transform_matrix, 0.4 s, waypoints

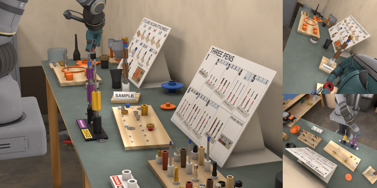R 371 315 1040, -19 16 -97, 55 84 3, 5, tips 14 25 91, 16 49 92, 6 36 58. Base. Camera 91 -1221 1339, 27 92 -28, 96 -29 -1
matrix: -0.814 0.549 -0.190 0.371 0.527 0.835 0.159 0.315 0.246 0.029 -0.969 1.040; gripper: 0.005; thumb: 0.014 0.025 0.091; index: 0.016 0.049 0.092; middle: 0.006 0.036 0.058
base: 0.000 0.000 0.000

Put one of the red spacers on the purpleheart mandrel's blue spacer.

matrix: -0.814 0.549 -0.190 0.365 0.527 0.835 0.159 0.318 0.246 0.029 -0.969 1.033; gripper: 0.002; thumb: 0.014 0.026 0.090; index: 0.016 0.047 0.091
